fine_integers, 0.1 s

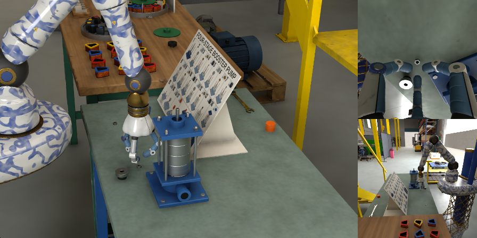R 374 -145 35, 0 0 -100, 29 -96 0, 23, tips 0 -20 133, 17 10 132, -17 10 132. Base. Camera -295 -1477 958, 46 76 -47, 86 -51 2
37416,-14468,3518,-31046,-4522,61,2317,0,-1951,13251,1650,993,13225,-1721,1016,13220,0,0,0

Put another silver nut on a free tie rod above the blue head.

37477,-14426,2986,-30858,-5668,66,2337,0,-1966,13256,1654,1005,13218,-1734,1017,13214,7,-4,-2
